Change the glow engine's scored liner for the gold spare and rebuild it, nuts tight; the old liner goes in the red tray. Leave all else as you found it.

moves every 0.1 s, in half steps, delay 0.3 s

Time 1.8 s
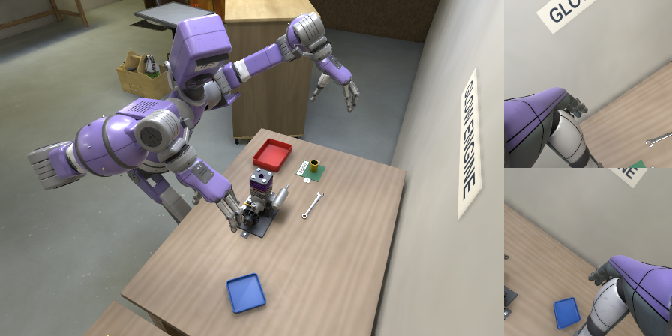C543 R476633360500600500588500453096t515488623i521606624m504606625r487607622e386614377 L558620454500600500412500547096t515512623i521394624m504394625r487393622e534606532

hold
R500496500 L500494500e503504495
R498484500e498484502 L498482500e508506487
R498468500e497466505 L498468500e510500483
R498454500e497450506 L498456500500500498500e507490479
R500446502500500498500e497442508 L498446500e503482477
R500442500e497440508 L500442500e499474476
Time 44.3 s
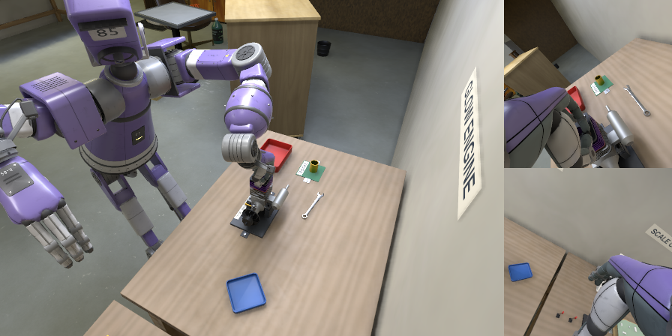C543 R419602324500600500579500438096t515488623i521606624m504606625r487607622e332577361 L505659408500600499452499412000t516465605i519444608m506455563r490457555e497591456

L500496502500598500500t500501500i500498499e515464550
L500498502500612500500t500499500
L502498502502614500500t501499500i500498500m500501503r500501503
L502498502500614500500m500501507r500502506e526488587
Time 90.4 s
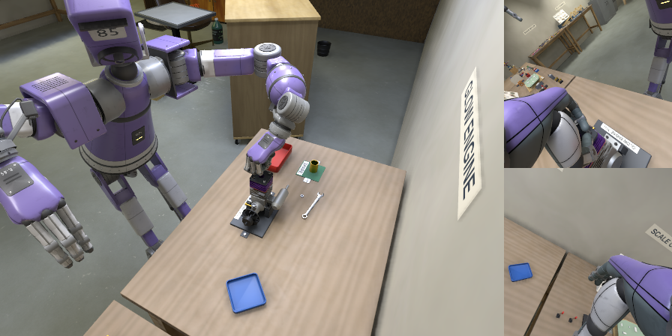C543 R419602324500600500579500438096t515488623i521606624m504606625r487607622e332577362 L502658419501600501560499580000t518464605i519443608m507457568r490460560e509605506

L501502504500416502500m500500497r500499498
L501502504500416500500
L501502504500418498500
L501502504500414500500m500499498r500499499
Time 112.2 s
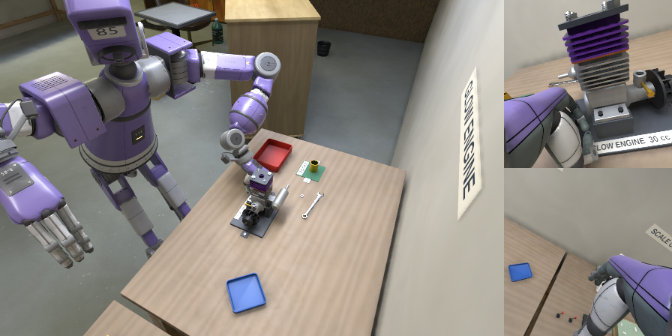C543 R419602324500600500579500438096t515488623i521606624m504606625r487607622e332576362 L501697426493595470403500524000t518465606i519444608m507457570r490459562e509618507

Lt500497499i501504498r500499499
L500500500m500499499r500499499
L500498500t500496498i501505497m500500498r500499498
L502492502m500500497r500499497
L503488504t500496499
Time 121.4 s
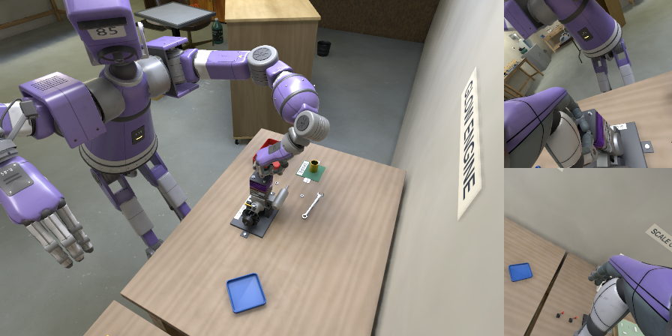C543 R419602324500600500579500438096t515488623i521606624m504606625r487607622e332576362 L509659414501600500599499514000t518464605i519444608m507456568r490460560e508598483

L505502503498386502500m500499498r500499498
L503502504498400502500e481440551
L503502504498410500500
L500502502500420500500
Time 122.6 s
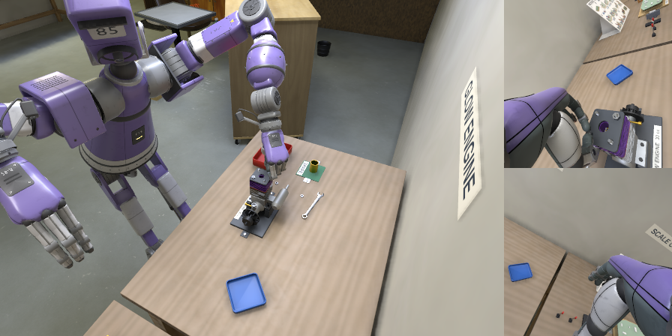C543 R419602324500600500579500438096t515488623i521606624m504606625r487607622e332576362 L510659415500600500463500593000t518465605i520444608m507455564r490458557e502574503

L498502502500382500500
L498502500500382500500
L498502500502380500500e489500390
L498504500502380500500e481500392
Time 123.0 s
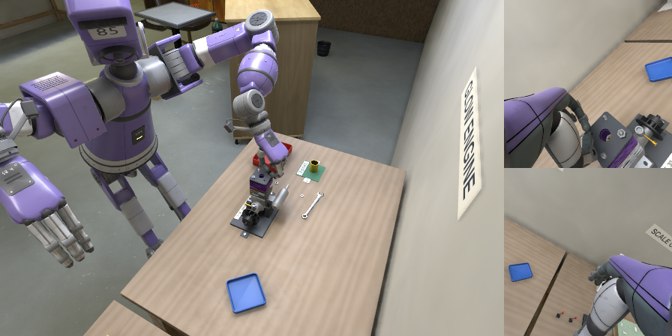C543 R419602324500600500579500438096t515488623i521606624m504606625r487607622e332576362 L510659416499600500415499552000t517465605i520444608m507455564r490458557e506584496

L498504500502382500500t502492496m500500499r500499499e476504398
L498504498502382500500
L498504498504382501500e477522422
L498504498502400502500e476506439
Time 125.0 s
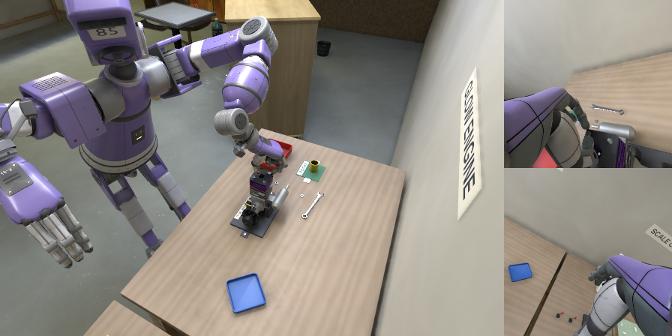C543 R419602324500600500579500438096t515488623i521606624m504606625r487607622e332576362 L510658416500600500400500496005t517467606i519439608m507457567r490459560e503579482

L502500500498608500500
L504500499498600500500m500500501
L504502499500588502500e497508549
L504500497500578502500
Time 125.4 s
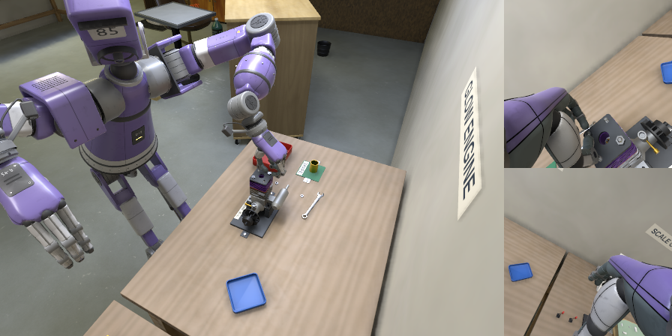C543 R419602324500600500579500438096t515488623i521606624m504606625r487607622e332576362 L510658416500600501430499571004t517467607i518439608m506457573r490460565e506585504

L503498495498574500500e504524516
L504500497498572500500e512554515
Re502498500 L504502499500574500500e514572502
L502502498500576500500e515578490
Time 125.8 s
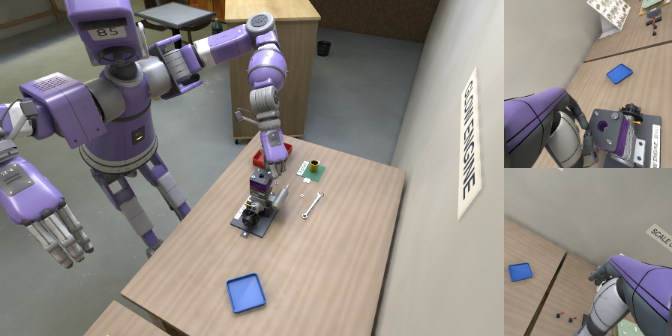C543 R419602324500600500579500438096t515488623i521606624m504606625r487607622e332576362 L510658415500600501482499598004t517467607i518439608m506457574r490460566e506588510

L500500498500584500500
L500500498500596500500
L497500496500608500500
L497502496500612500500
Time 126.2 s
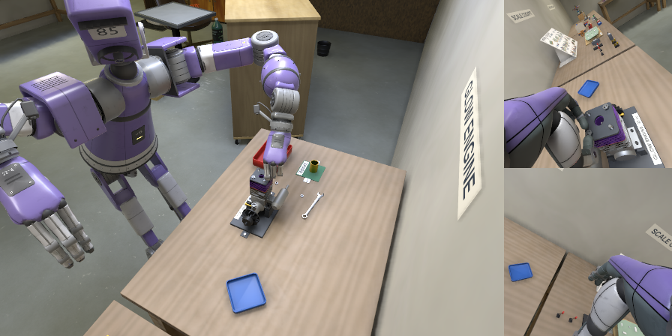C543 R419602324500600500579500438096t515488623i521606624m504606625r487607622e332576362 L510658415500600501537499593004t517467607i518439608m506457574r490460566e509602508

L495502497500616500500e495512390
L496504499500614500500
L496504499500592500500e485492403
L498504500502550500500
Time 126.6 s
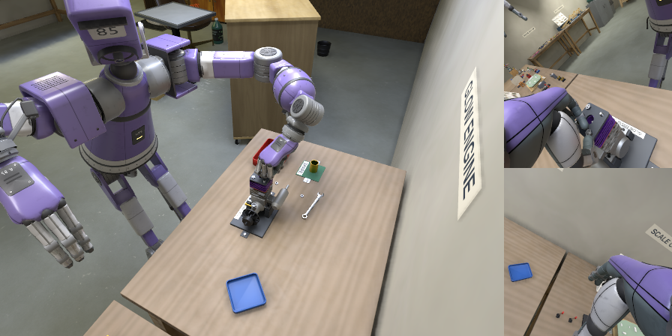C543 R419602324500600500579500438096t515488623i521606624m504606625r487607622e332576362 L510658415500600500592500538004t517467607i518439608m506457574r490460566e510608489

L502500500502516498500
L502500502
hold
hold
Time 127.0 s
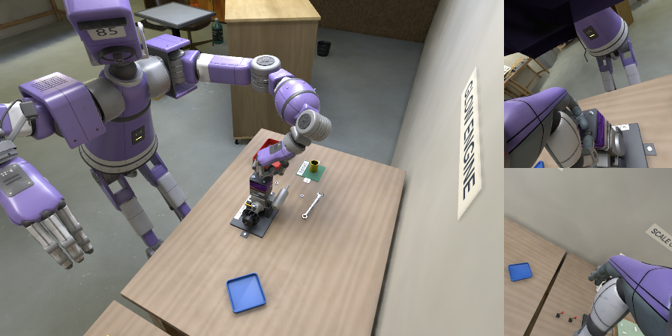C543 R419602324500600500579500438096t515488623i521606624m504606625r487607622e332576362 L509659414499600500600501497004t517467607i518439608m506457574r490460566e507607476

L498500500500498498500t500498500i500503500
L498500500t500495500i500505500
L498500500502498498500t500496500i500505500
L500502500502496500500i501506500
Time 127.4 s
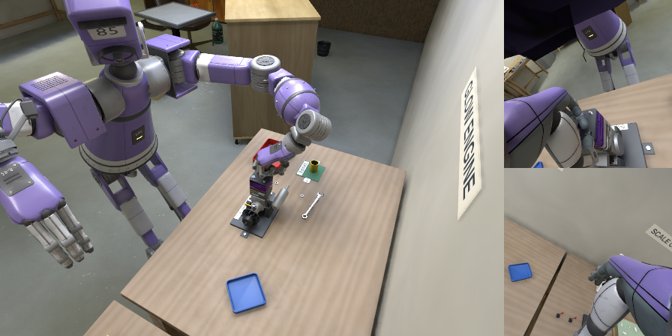C543 R419602324500600500579500438096t515488623i521606624m504606625r487607622e332576362 L509659415500600500600500497003t517466606i518440608m506457574r490460566e507607477

L500502498500484500500t500501499i500502499
L500502500500468500500t501498497i501504497m500500499r500500499
L502502500500436500500m500500498r500500497
L504500501500406500500t501496498i501504498m500500497e513492593
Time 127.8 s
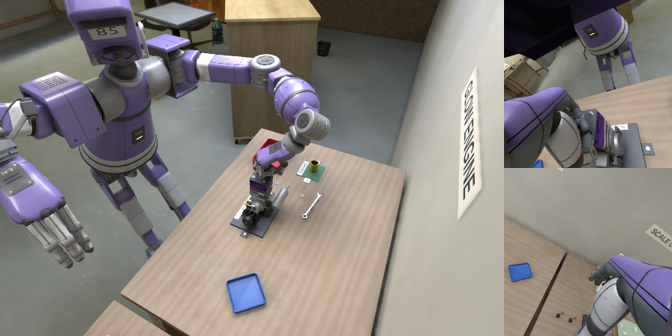C543 R419602324500600500579500438096t515488623i521606624m504606625r487607622e332576362 L509659414501600500600499502000t517465607i519444609m506457574r490460566e508607478

L506500501498388500500t500495499m500500497r500500497
L505500503498386500500i501505498m500500497r500499498
L505500503498392500500t500495498i501506497m500500497r500499498e494474590
L502502502500402500500t501494498i501507496r500499498
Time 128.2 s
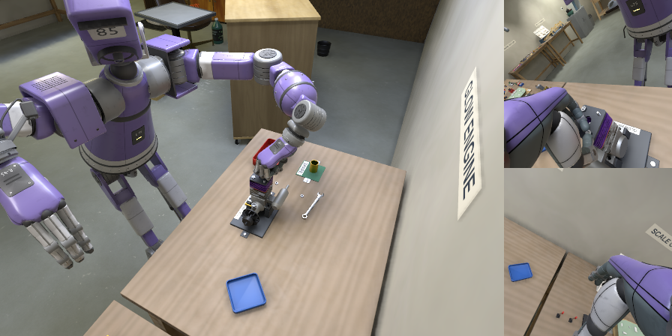C543 R419602324500600500579500438096t515488623i521606624m504606625r487607622e332576362 L510659414501600501581499558000t518464605i519444608m506457571r490460562e510606494

L502502502500410500500t501494497i501508495m500499498r500499498e488452548
L502502502498420500500t501493497m500499498r500499498
L500502502498424500500
L500502502500422500500t501492497i502509495m500500497r500499498e497484506
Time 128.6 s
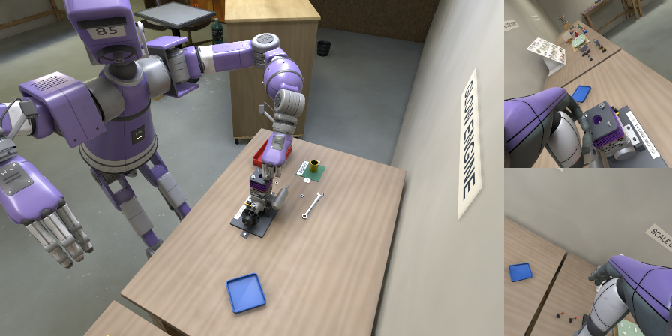C543 R419602324500600500579500438096t515488623i521606624m504606625r487607622e332576362 L510659415500600501514499599000t518464606i519444608m506456567r490458560e508598509

L500502502500422502500
L500502502500418500500
L498502502500408500500t501491496i501510494m500499499r500500498
L498502500500398500500
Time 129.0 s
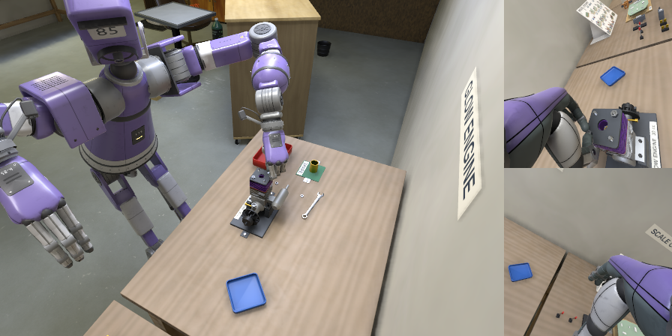C543 R419602324500600500579500438096t515488623i521606624m504606625r487607622e332576362 L510659415499600501467499594000t518464606i519444608m506456564r490457558e507594511

L498502500500392500500e506488412
L498502500502388500500
L498502500502386500500e493488388
L498502500502386500500
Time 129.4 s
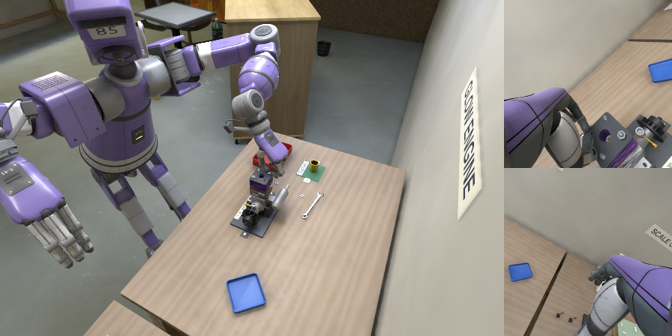C543 R419602324500600500579500438096t515488623i521606624m504606625r487607622e332576362 L510659416499600499413499550000t517464606i518444608m506455563r490457556e508592500

L498504498502386500500e482504395
L498504498504386501500e473484403
L498504498504386501500e463470408
Re498496502 L500504498502386500500e461472421
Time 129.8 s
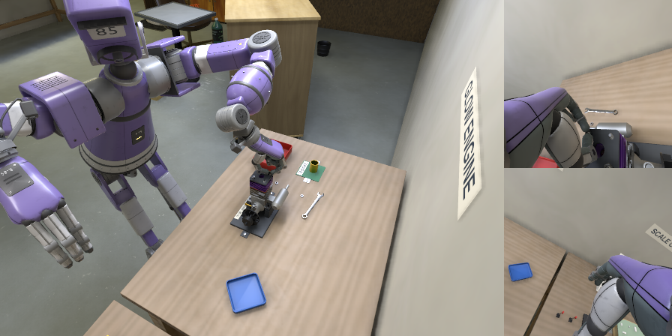C543 R419602324500600500579500438096t515488623i521606624m504606625r487607622e332576362 L509659416499600498405499470000t517464606i518444608m506455563r490457556e506591479

L500502498502416500500
hold
L502502500502490502500
hold
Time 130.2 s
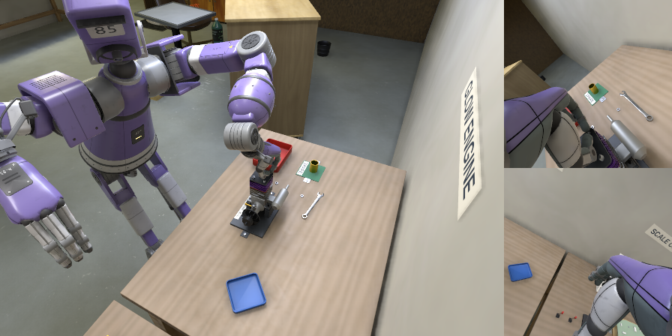C543 R419602324500600500579500438096t515488623i521606624m504606625r487607622e332575362 L509659416501600499452499412000t517464606i518444608m506455563r490457556e499586464

Lt502492497i502509494m500500499
L502504500500500502500t501497499i501504498
L502504498500502502500t500501500i500499500m500500501
L500502498500510502500m500500501
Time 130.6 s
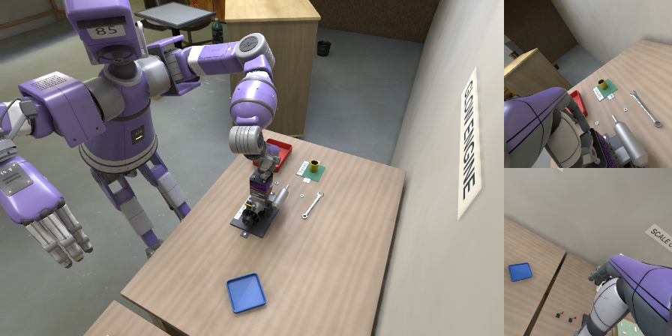C543 R419602324500600500579500438096t515488623i521606624m504606625r487607622e332575362 L509659416501600499453500412000t517464606i518444608m506455563r490457556e499587463

L500502498500520502500t500502500i499498500e499490504
L500498500500550502500t500503500i499497500
L500496502500586502500
L500496502500606500500i499497500m500500501r500500501e515472563
L502498502500614500500t501499501i500498500m500501505r500501505
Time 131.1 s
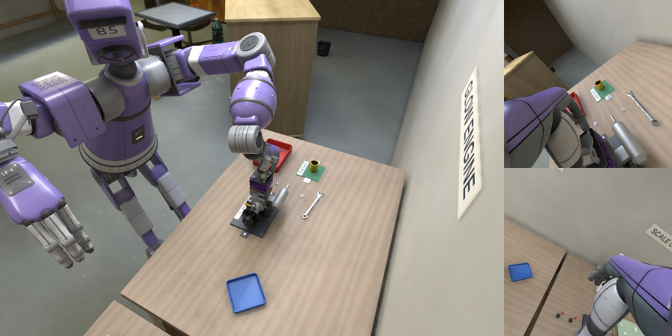C543 R419602324500600500579500438096t515488623i521606624m504606625r487607622e332576362 L509659416500600499443499418002t516466605i518442608m506455563r490457556e500585465

L502498500500612500500t501499501m500502507r500503506e518486586
L502502502500614500500m500501507r500502507
L502500500500614500500m500500505r500501505e514502605
L502500500500614502500m500500502r500500504e515526611
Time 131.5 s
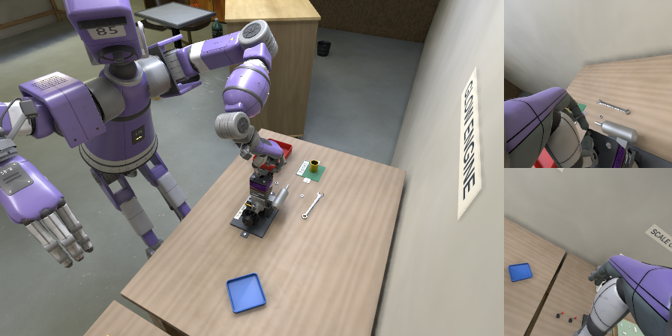C543 R419602324500600500579500438096t515488623i521606624m504606625r487607622e332575362 L509658416499600500402499480005t517467606i518439608m506456567r490458559e503581481

L502498500500608502500m500500502
L506500499498602500500m500500502
L504502499498592500500
L504502497498584502500
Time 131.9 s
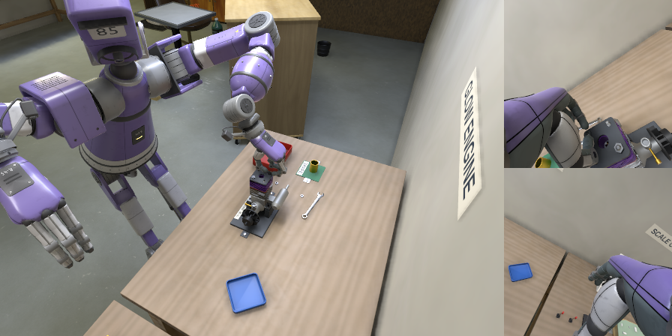C543 R419602324500600500579500438096t515488623i521606624m504606625r487607622e332575362 L509658416499600501419499559005t517467606i518438608m506457572r490460565e506585502

L504500497500576502500
L504498497500570500500e508538511
Re502500500 L504500497500574500500e513566506
L502502498498578500500e515578492
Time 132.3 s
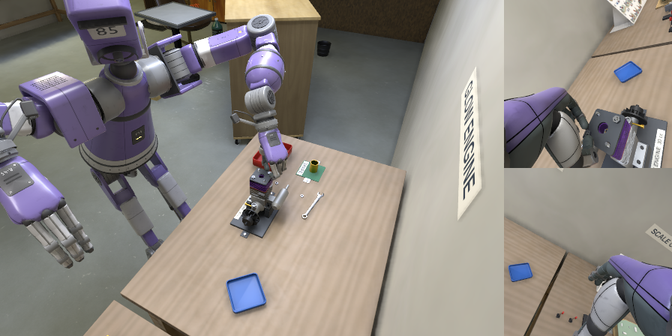C543 R419602324500600500579500438096t515488623i521606624m504606625r487607622e332575362 L510658416499600501471499596004t517467606i518438608m506457574r490460566e506588510

L500500498498584500500e513570476
L500500498500594500500
L498500498500606500500
L497502496500612500500
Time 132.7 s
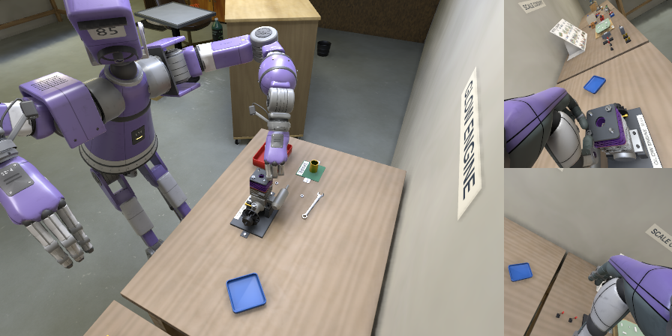C543 R419602324500600500579500438096t515488623i521606624m504606625r487607622e332575362 L510658415500600501524499597004t517467606i518438608m506457574r490460566e509602509

L497502496500614500500e497512391
L495504497500616500500
L496504499500602498500e486492395
L496504501502564498500
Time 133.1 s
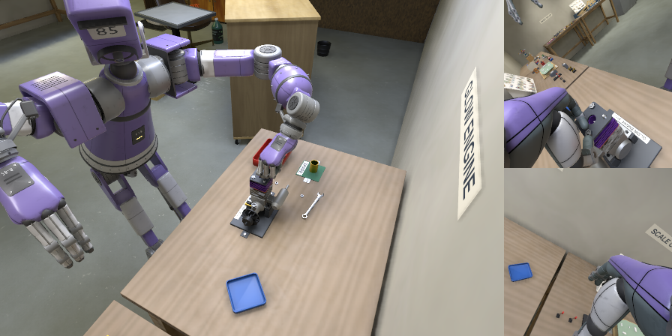C543 R419602324500600500579500438096t515488623i521606624m504606625r487607622e332575362 L510658415500600500585500553004t517467606i518438608m506457574r490460566e510608490

L500500500502524498500
hold
hold
hold
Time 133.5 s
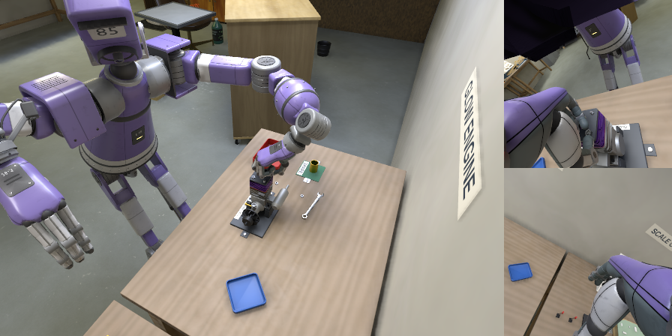C543 R419602324500600500579500438096t515488623i521606624m504606625r487607622e332575362 L509659414500600500600500497004t517467606i518438608m506457574r490460566e508608477

Li500501499
Lt500496500i500506500
L498500500500498498500
hold
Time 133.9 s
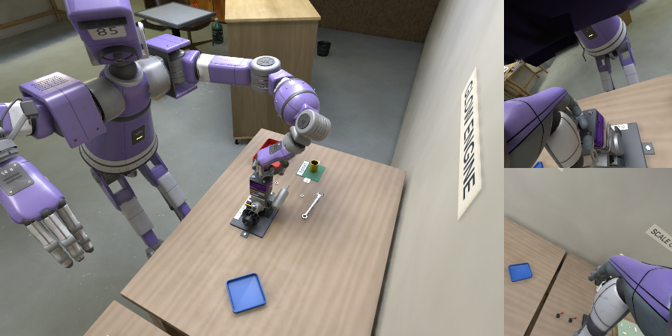C543 R419602324500600500579500438096t515488623i521606624m504606625r487607622e332575362 L509659414500600500600500497004t517467606i518439608m506457574r490460566e507607477

L500500500500494500500t500502499i500501499
L500500500500484500500t501498497i501504497m500500499r500500499
L502500500500468500500t501494496i501507495m500500497r500500497
L504500501500436500500t501491496i501508495e512496559
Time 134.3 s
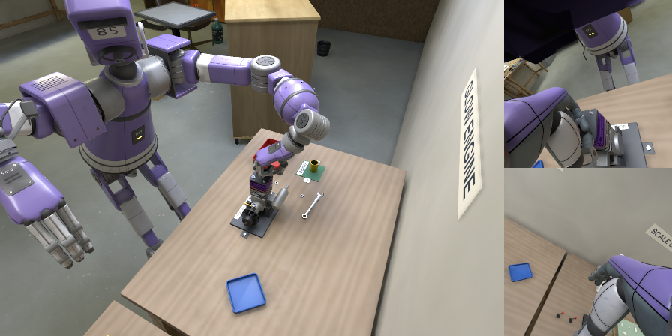C543 R419602324500600500579500438096t515488623i521606624m504606625r487607622e332575362 L509659414501600500600499498000t517465607i518443609m506457574r490460566e508607477

L504500501500406500500t501493497m500500497r500500497
L504500501500390500500t501492497i502509496m500500497r500500497e508488604
L505502503500388500500m500500497
L505502503498392500500m500500497r500500497
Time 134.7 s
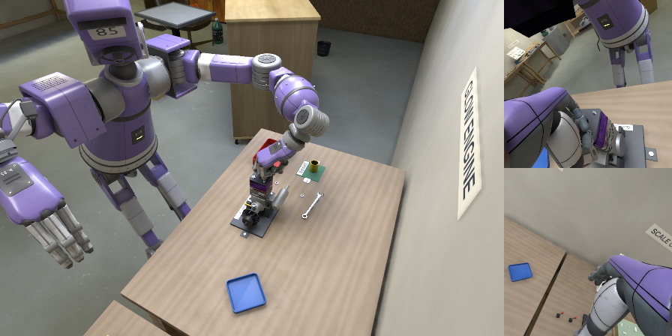C543 R419602324500600500579500438096t515488623i521606624m504606625r487607622e332576362 L509659414501600501595499532000t518464605i519444607m506457571r490460563e510607489

L503502504498396500500i501509495m500500497e490464574
L501502504498406500500m500500497r500499497
L501502504498416502500e490458530
L500504502500422502500m500499497r500499498
